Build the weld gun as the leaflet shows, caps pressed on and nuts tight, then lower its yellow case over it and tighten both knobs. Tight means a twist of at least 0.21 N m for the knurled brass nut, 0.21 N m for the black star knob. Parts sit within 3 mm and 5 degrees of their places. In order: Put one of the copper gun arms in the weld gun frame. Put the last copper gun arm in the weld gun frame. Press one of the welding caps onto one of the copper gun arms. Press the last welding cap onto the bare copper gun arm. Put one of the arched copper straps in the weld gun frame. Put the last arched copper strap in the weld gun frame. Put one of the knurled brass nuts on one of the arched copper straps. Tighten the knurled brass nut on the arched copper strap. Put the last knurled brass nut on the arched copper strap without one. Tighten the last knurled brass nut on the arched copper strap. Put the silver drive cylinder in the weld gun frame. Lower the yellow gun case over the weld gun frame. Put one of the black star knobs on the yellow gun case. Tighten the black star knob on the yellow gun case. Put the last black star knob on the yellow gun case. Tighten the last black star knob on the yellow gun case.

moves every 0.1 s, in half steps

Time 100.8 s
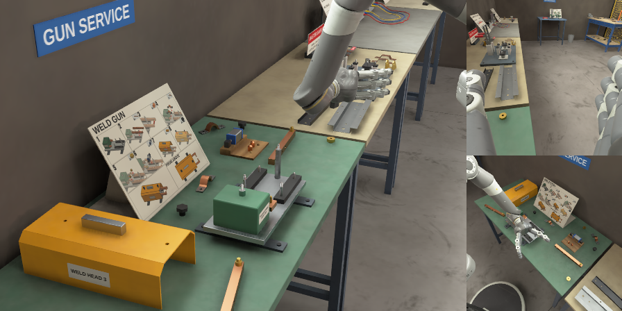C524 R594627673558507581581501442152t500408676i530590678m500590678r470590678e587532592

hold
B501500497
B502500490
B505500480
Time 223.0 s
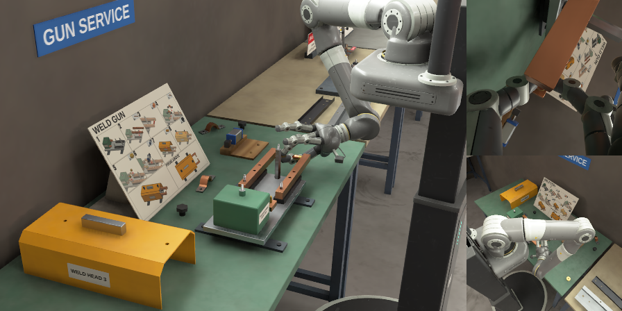C524 R544690671407526473486410459009t500480675i530595677m500513677r470594676e571589728

R499498502t500501500m500499500
R499498502t500498500m500501500
Rt500498500m500503500
Rt500497499m500503499
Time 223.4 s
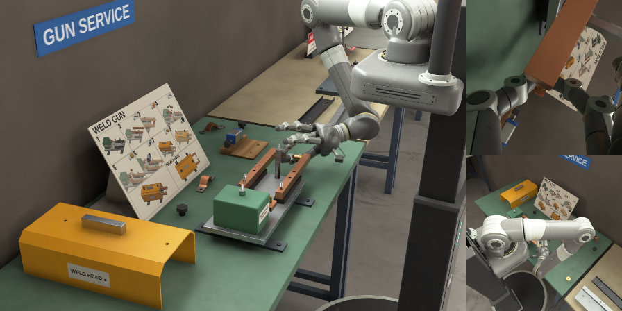C524 R544690671407526473486410459015t500477676i530595677m500515678r470594676e571588728

Rt500495500i500509496m500508500r500509496
Rt500495500i500517491r500519490
R503498503t500495500i500521487m500507500r500520489
R517482521501496498500t500492500i500518488m500509500r500517488
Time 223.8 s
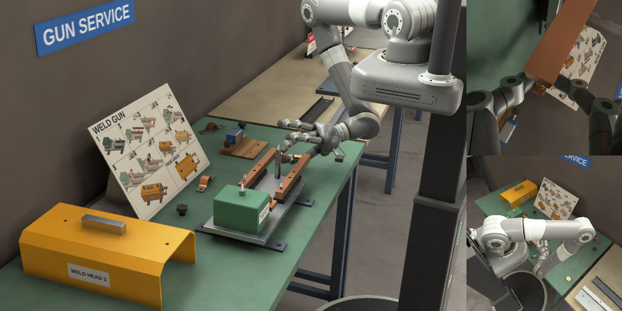C524 R545689672408527473486410459027t500472676i530612667m500523678r470613667e571588729

R527464538502492496500t500495500i500514489r500513490
R502452540506482492500r500509492
R468444534510470487500i500505495r500506495e421372441
R444440528514462484500i500503497r500503497e403362407
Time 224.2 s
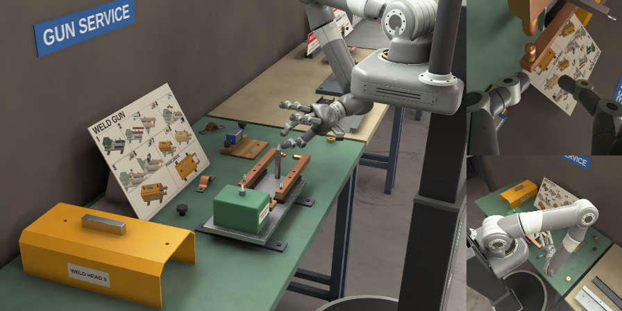C524 R543678680416535459487414451038t500468676i530623658m500529678r470623658e563568723

R430444519518458484500m500501500e411368389
R421448511521456483500e435376384
R416450491525450483500e462376387
R415450460531438483500e484374383
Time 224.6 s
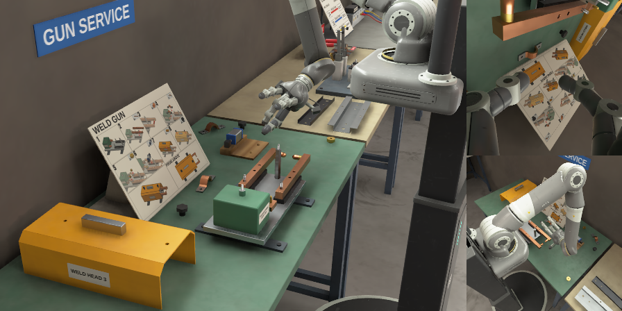C524 R526667680441554440498425434039t500468676i530624657m500530678r470624657e549539699

R421458437539428487500e498386385
R430472430543426493500e507412400
R431488439545426498500e498444410
R419506456544428504500
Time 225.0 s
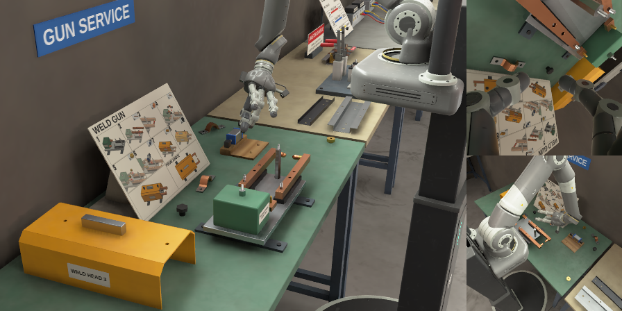C524 R511662666478576439538449423039t500468676i530624657m500530678r470624657e548520677

R408524466541428511500
R406542465538426517500
R410558467535428524500
R416572467530432531500
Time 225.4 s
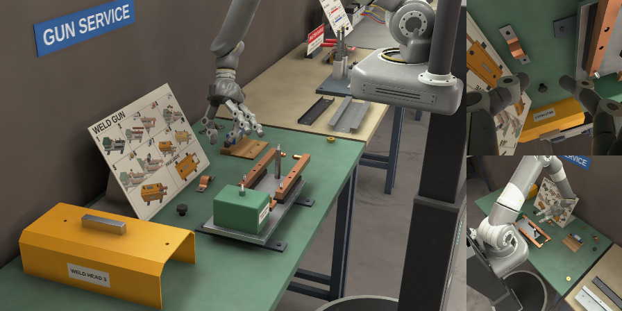C524 R491673660495589455582478447039t500468676i530624657m500530678r470624657e538527658

R430580471523442528500
R449582477514458522500
R470576484509474515500
R489562491
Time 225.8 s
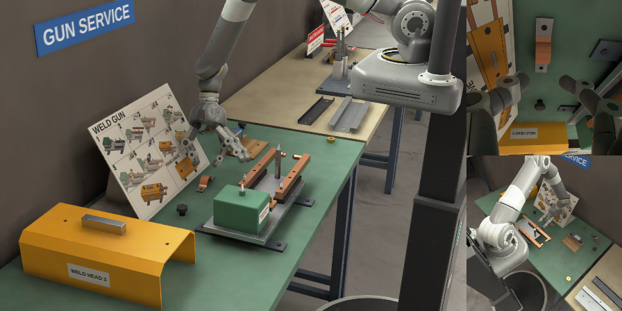C524 R480689655495593463596494472039t500468676i530624657m500530678r470624657e530541652

R499544493
hold
R503506499499500502500
hold
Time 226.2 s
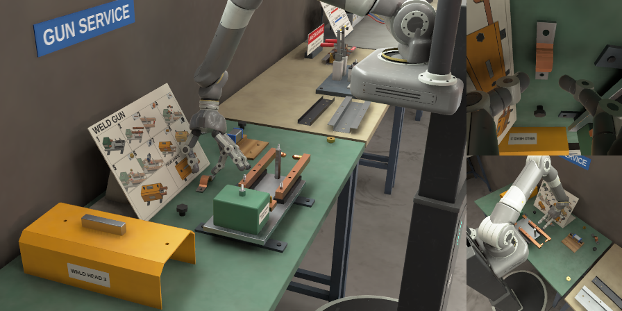C524 R481693654494593463596495472039t500468676i530624657m500530678r470624657e529545653

hold
R503518503
R506532507500502500500
R505530504
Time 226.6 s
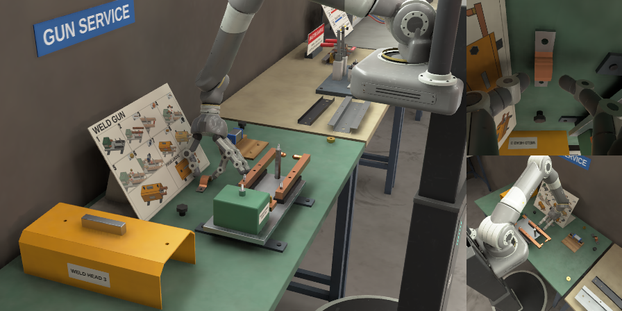C524 R481698655494592463595494470039t500468676i530626655m500530678r470624657e528548654

R502520501
hold
Ri500497503
R504506500
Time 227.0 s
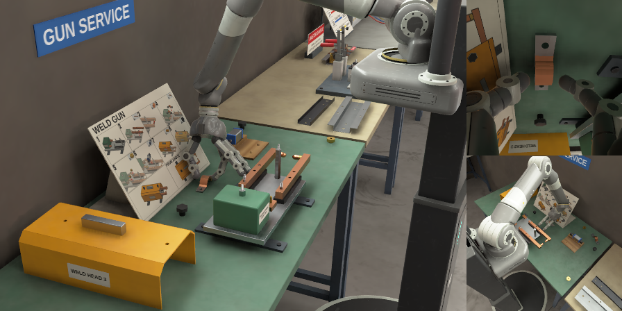C524 R481699655496593463595492470039t500468676i530628654m500530678r470624657e527550653

Ri500496504
Rt500504500m500496500
Rt500512500i500497503m500489500
Rm500489500
Rt500504500m500497500
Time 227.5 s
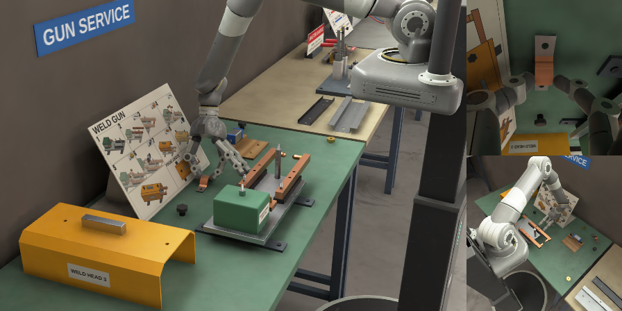C524 R481699655496593463595492470023t500476676i530627654m500522678r470624657e527550653

Rt500505498i500496504m500493497r500498502
Rt500511495i500493506m500482492r500496504
Rt500519492i500492507m500471487r500493506
Rt500519492i500492508r500492506
Rt500519492i500493506m500472488r500492506
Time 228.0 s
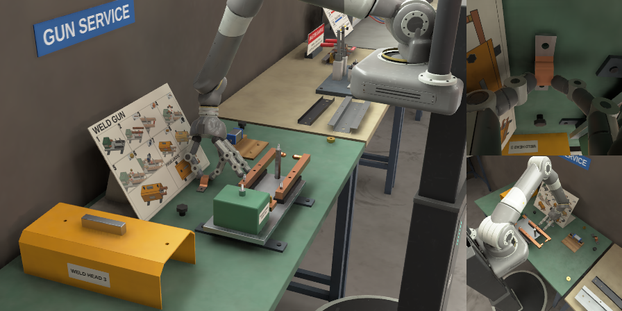C524 R481699655496593463595492470018t500478675i530627655m500519676r470618662e527551653

Ri500493506r500492506
Ri500489509r500492505
Ri500487511r500492505
Rr500492505
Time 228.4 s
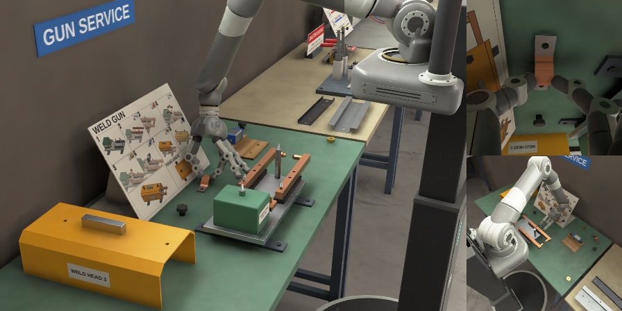C524 R482699655497593463595491470018t500478675i530623658m500519677r470608669e527551653

R496500498i500487510r500492505
R496492498r500492505
R496476498i500487510r500491504
R498462499t500517493i500495504m500476489
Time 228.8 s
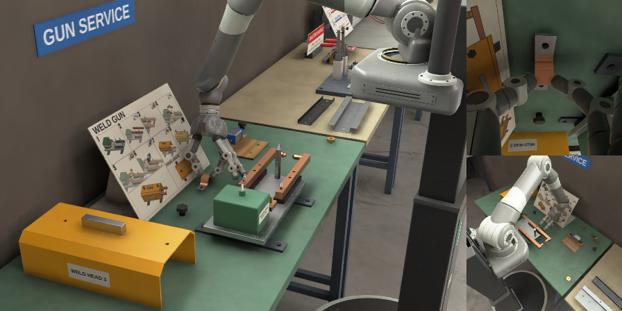C524 R482698655496593463595492471018t500478675i530609669m500519677r470600674e528548653

R499468502t500518493m500474488r500495502
R502488501t500519492m500472487
hold
hold
